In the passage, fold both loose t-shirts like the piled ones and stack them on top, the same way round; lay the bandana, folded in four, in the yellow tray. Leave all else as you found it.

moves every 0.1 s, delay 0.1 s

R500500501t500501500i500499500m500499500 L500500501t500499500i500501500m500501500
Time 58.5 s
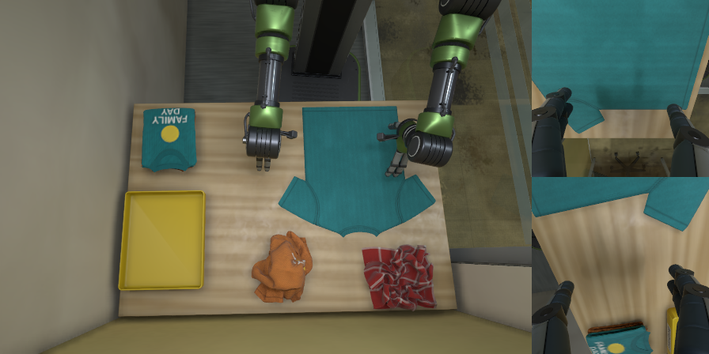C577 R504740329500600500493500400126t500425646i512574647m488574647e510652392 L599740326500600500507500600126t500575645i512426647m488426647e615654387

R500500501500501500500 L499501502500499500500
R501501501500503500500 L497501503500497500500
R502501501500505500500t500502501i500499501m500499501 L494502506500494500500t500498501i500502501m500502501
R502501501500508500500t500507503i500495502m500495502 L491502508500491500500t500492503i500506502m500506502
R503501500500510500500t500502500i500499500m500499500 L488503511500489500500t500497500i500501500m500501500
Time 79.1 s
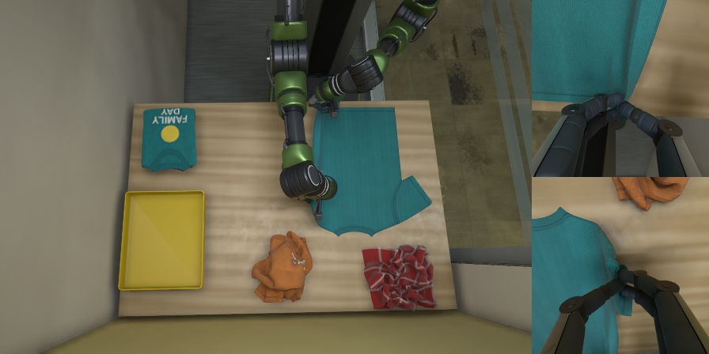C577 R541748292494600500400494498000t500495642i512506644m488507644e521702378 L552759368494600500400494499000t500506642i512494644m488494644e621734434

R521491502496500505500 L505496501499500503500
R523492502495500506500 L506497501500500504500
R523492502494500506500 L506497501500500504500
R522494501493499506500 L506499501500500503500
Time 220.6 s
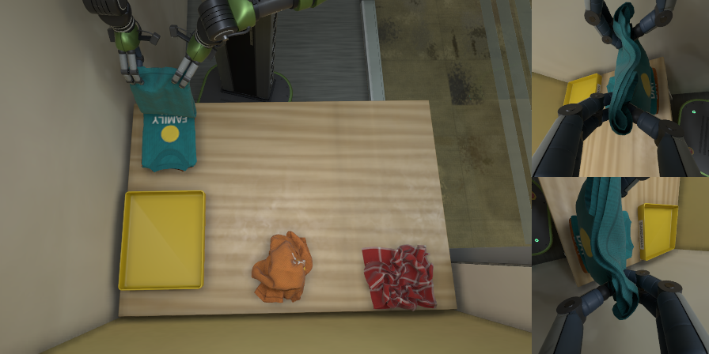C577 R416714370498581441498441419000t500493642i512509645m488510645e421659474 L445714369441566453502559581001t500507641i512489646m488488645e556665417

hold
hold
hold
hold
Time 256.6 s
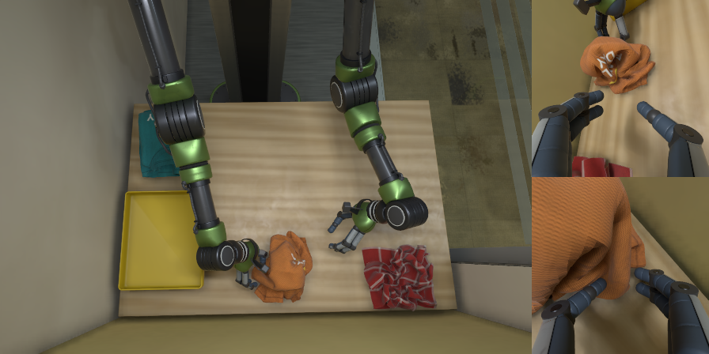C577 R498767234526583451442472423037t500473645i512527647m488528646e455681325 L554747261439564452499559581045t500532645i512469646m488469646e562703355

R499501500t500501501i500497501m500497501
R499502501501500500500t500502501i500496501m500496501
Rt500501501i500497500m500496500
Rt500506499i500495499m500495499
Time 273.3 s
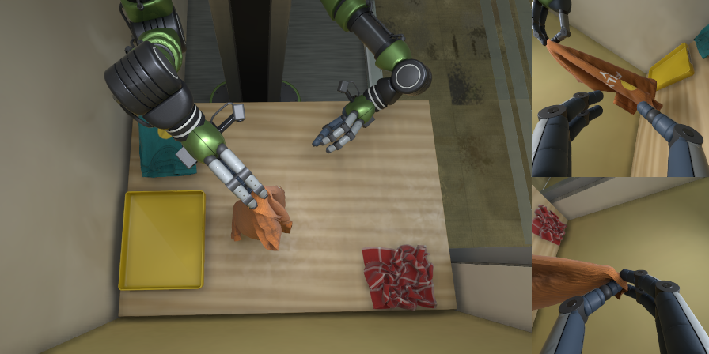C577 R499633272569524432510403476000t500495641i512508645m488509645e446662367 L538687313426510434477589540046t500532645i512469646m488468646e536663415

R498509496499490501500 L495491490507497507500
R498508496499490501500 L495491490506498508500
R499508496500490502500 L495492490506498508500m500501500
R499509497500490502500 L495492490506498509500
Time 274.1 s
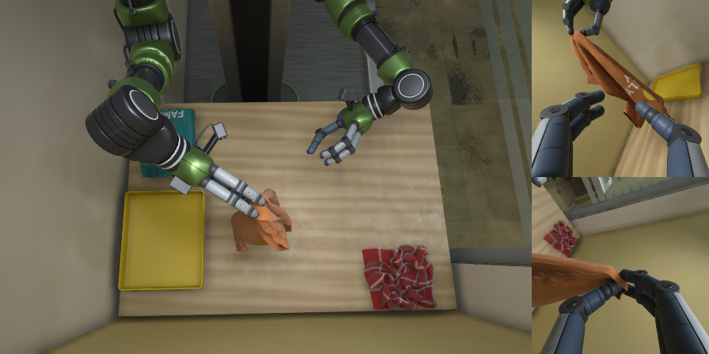C577 R498639269584525451518403481000t500495641i512508645m488509645e444660362 L534680304428507431457574552043t500530645i512470647m488470647e541665410

R498508497500490501500 L495492490506498509500m500501499
R499508497500489500500 L495492490507498508500
R499508498500489500500 L495492490507499509500
R498508497500489500500 L494492490507499509500
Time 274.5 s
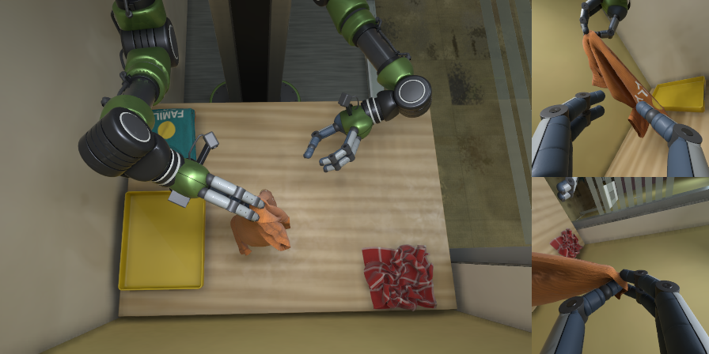C577 R498642268589525463520403484000t500495641i512508645m488509645e443659358 L533677300429505430448564557043t500531645i512471647m488471646e543665407

R498508498500489500500 L495492490507499509500t500499500
R499508498500489500500 L495492490507499509500
R499508498500489500500 L495492490507499509500
R499508498500489500500 L494492489507499509500
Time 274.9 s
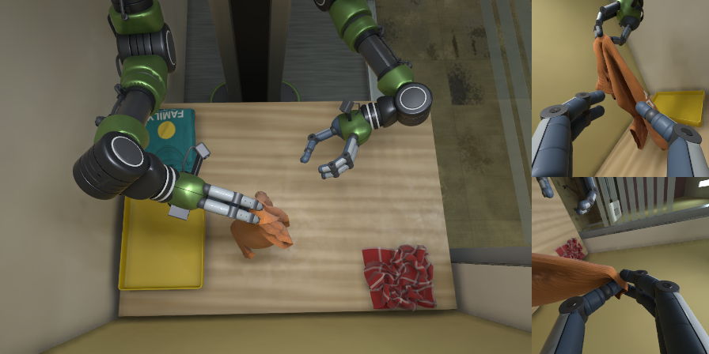C577 R498645267594525476522403487000t500495641i512508645m488509645e442657353 L531674296429503429441553561042t500530645i512471647m488471646e545666404

R498508498501488500500 L494492490507499509500t500496500i500503500m500503500
R499507499501488499500 L494492490506499509500t500499500i500501500m500499500
R499507499501489499500 L495493491506499509500m500501500
R499506500500491499500 L495494492506499508500
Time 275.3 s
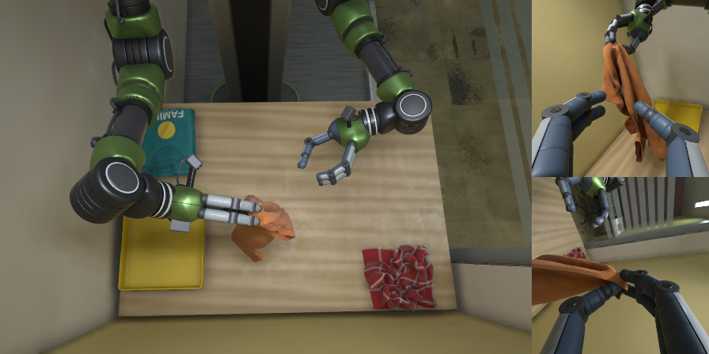C577 R497648266596525490523403489000t500495641i512508645m488509645e442654348 L529671292430501429435540564039t500528645i512472646m488472646e547666401

R499505501500493500500 L496496494505499506500t500501500
R499503501500495500500 L497497496503500504500
R500502501 L499498498
hold
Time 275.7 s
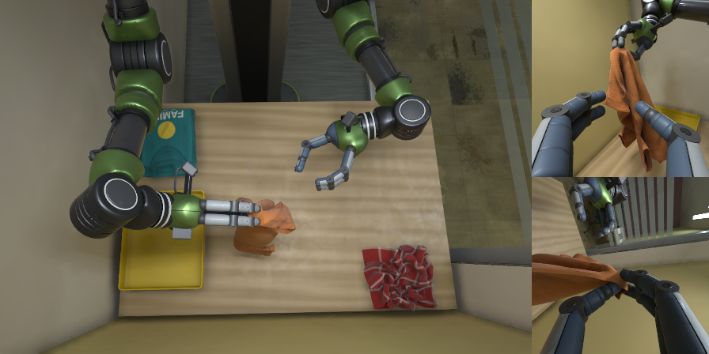C577 R497649266597524498524403491000t500495641i512508645m488509645e442653345 L527669289431500428432532566040t500529645i512472646m488472646e547666399

hold
hold
hold
hold
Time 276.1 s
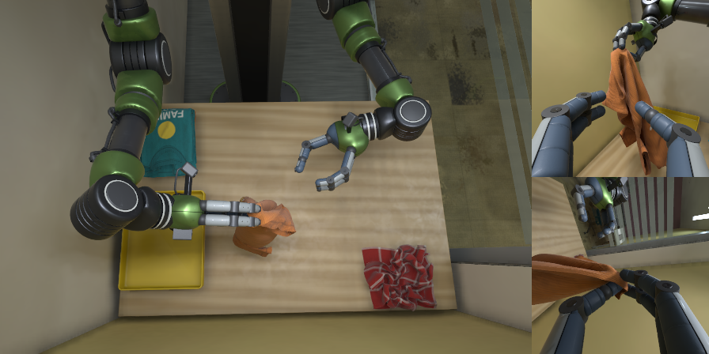C577 R497649266597524498524403491000t500495641i512508645m488509645e442652345 L528669289430500428432531566040t500529645i512472646m488472646e548666398

R499500501500499500500
hold
hold
R500501501
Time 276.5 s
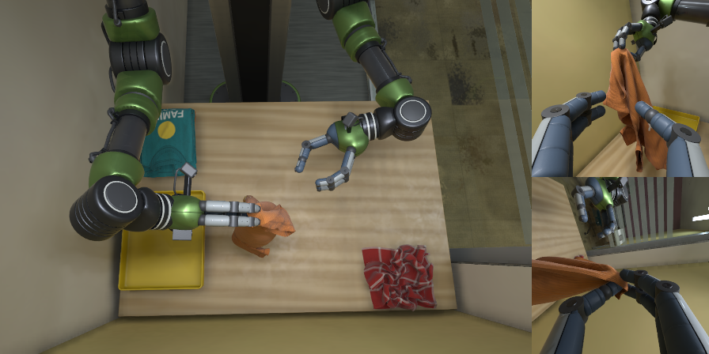C577 R497649266597524499524403491000t500495641i512508645m488509645e442652344 L528669289430500428432531566040t500529645i512472646m488472646e548666398

hold
hold
hold
hold
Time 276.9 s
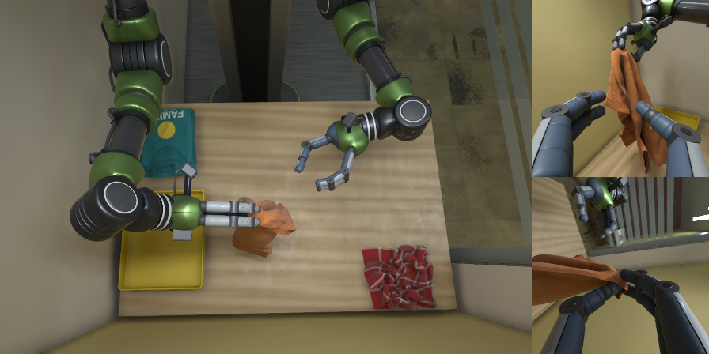C577 R497649266597524499524403491000t500495641i512508645m488509645e442652344 L528669289430500428432531566040t500529645i512472646m488472646e548666398

hold
hold
hold
hold
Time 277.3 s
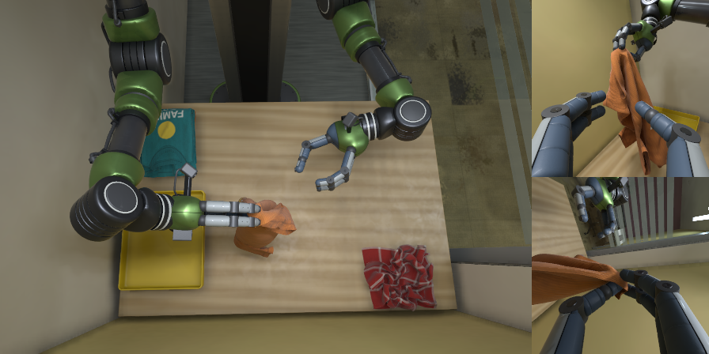C577 R497649266597524499524403491000t500495641i512508645m488509645e442652344 L528669289430500428432531566040t500529645i512472646m488472646e548666398

hold
hold
hold
hold
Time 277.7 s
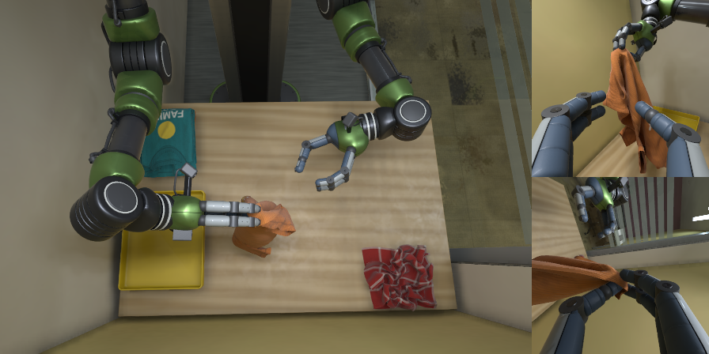C577 R497649266597524499524403491000t500495641i512508645m488509645e442652344 L528669289430500428432531566040t500529645i512472646m488472646e548666398

hold
hold
hold
hold
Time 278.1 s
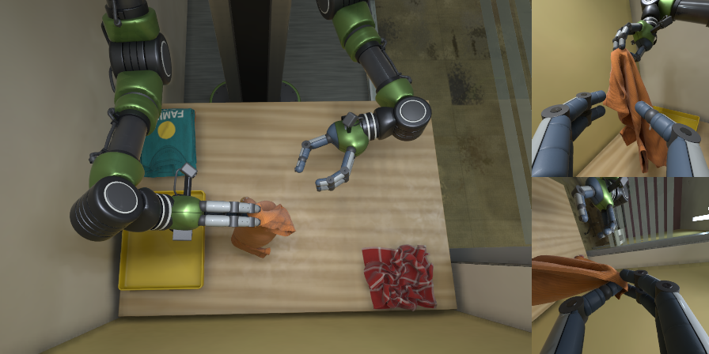C577 R497649266597524499524403491000t500495641i512508645m488509645e442652344 L528669289430500428432531566040t500529645i512472646m488472646e548666398

hold
hold
hold
hold
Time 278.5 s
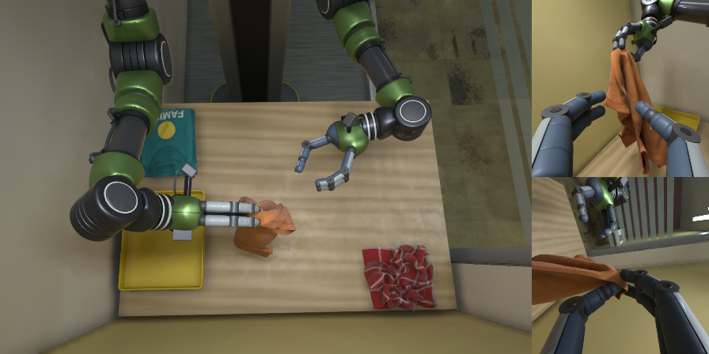C577 R497649266597524499524403491000t500495641i512508645m488509645e442652344 L528669289430500428432531566040t500529645i512472646m488472646e548666398

hold
L498501500502500501500t500499500
L497501498504500501500t500499500
L495500496507499502500t500496500i500503500m500502500
L493500494509499502500t500498500m500503500
L491500493512499502500t500495499i500504500m500504500
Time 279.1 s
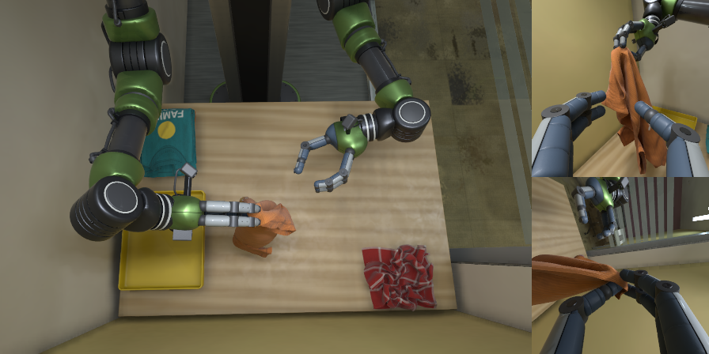C577 R497649266597524499524403491000t500495641i512508645m488509645e442652344 L527669288431502428431528567038t500528645i512472646m488472646e548666398

L490501491513499502500t500498500m500502500
L489501491514499503500t500497500
L489501490514499503500t500493499i500505499m500505499
L489500490515498503500t500499500i500501500m500501500
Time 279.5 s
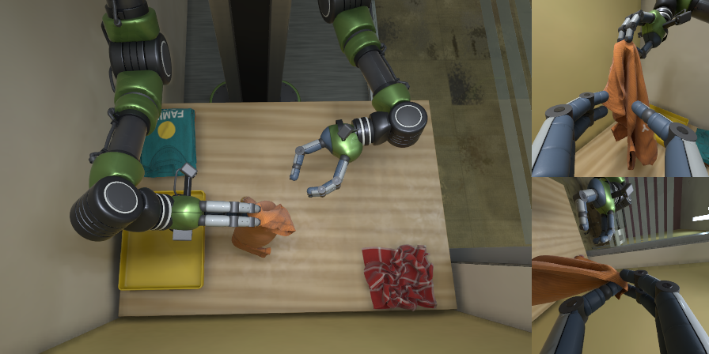C577 R497649266597524499524403491000t500495641i512508645m488509645e442652344 L523669285431512428430515570031t500524645i512476646m488476646e549666395

L489500490515498503500t500495499i500505499m500504499
L490500491513498503500t500501500i500500501m500499500
L491501493511498502500t500497500i500502500m500502500
L493501495509498502500t500501501i500499501m500499501
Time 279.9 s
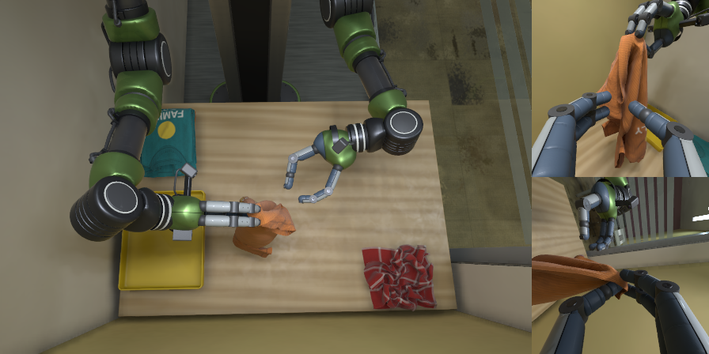C577 R497649266597524499524403491000t500495641i512508645m488509645e442652344 L520669281432522430428499569023t500520644i512480646m488478646e550666391

L495500496507498501500t500502501m500501501
hold
hold
hold
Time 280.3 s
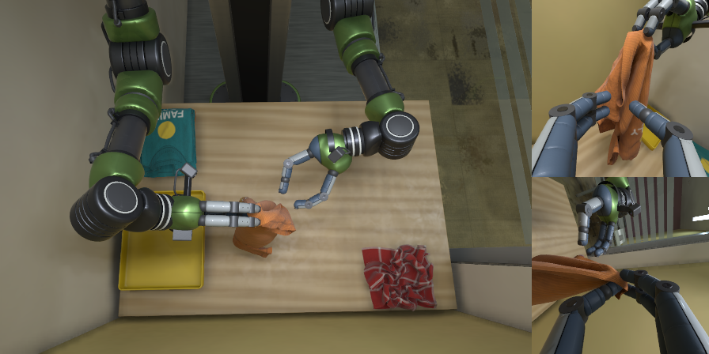C577 R497649266597524499524403491000t500495641i512508645m488509645e442652344 L518669279433528431426491567025t500521645i512479647m488479647e550666390

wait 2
L499501500
L497502498
L495502496
L493502494
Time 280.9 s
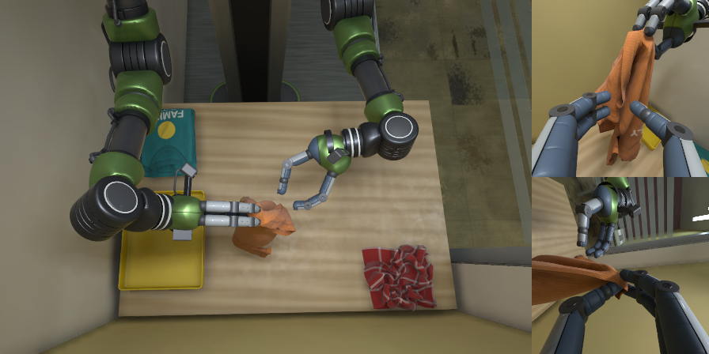C577 R497649266597524499524403491000t500495641i512508645m488509645e442652344 L517670278433528431426491567026t500522645i512479647m488479647e550666389

L491503492
L490504491
L490503491
L491502492
